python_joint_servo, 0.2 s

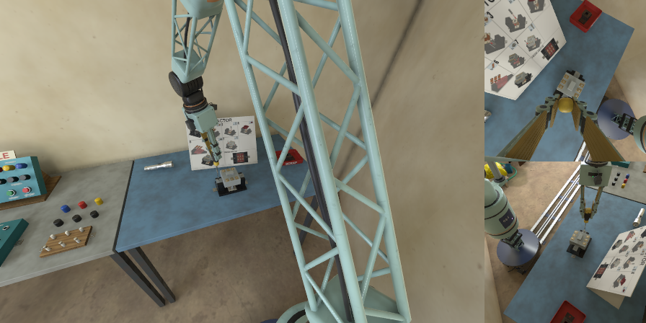R joints -11 28 106 -17 47 92, 749 66 240, 5 -21 -98, -94 -34 3, 31. Torso joints 143. Base. Head -20 38. Camera 61 180 725, 74 -27 -61, -34 -94 0
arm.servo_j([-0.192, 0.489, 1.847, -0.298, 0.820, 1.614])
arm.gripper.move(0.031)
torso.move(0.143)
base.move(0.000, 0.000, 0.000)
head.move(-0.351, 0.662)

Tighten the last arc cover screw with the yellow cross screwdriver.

arm.servo_j([-0.186, 0.517, 1.797, -0.269, 0.899, 1.956])
arm.gripper.move(0.000)
